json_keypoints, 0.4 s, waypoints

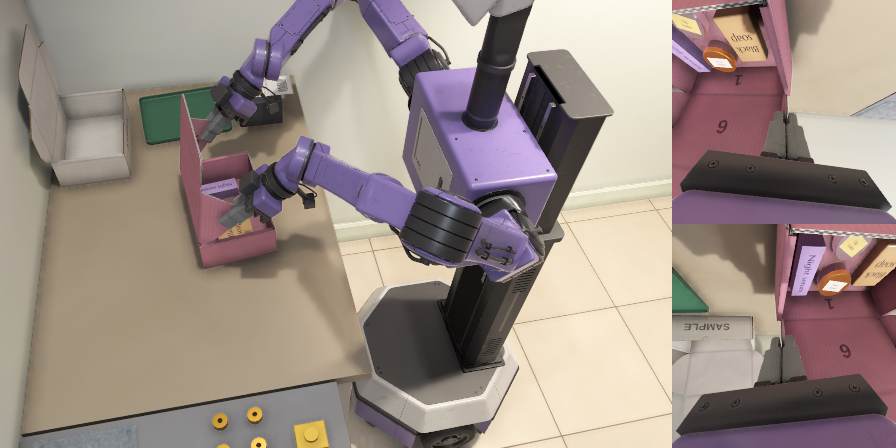R 566 -211 148, 69 22 -68, -34 94 -4, 6. L 540 36 149, 72 -9 -68, 16 99 4, 6. Base. Camera 526 818 1047, -16 -62 -77, -98 20 4
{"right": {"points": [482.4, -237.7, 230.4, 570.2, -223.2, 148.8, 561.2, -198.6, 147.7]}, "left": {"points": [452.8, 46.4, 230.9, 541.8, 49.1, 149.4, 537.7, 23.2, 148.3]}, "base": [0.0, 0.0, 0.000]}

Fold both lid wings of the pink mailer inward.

{"right": {"points": [482.8, -177.2, 198.2, 583.8, -183.6, 132.9, 583.3, -163.1, 133.4]}, "left": {"points": [464.9, 25.2, 197.7, 563.4, 48.4, 132.5, 566.3, 28.6, 133.0]}}
